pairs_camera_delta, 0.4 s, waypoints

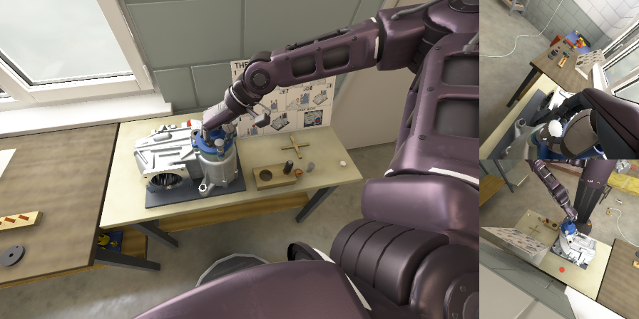R -53 -45 489, 0 55 83, -100 8 -5, 17, tips 11 23 104, 21 54 106, 5 53 105, -8 33 49, -18 34 44. Base. Head -20 57. Camera 1350, 0 -55 -84

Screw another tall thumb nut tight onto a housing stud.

position x=+0 y=+1 z=-1 rotation rx=-0.1 ry=-1.4 rz=-2.1 grip=+3 thumb thumb_x=+0 thumb_y=-2 thumb_z=+0 index index_x=+0 index_y=+2 index_z=+0 middle middle_x=+0 middle_y=+2 middle_z=+0 ring ring_x=+0 ring_y=+0 ring_z=+1 little little_x=+0 little_y=-1 little_z=+1 | base forward=+0 left=+0 turn_left=+0.0
